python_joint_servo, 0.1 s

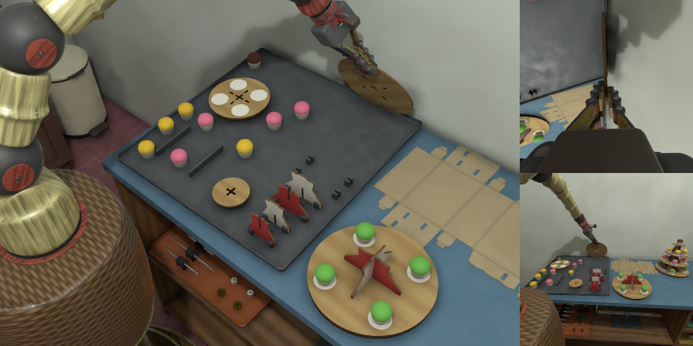R joints 7 31 32 63 -42 33 -63, 830 -206 998, 39 -42 -82, 91 4 41, 4. Torso joints 251. Base. Camera -144 -846 1899, 45 50 -74, 68 -73 -7
arm.servo_j([0.130, 0.539, 0.554, 1.107, -0.738, 0.574, -1.092])
arm.gripper.move(0.004)
torso.move(0.251)
base.move(0.000, 0.000, 0.000)

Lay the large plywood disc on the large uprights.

arm.servo_j([0.127, 0.523, 0.556, 1.119, -0.739, 0.577, -1.089])
arm.gripper.move(0.000)
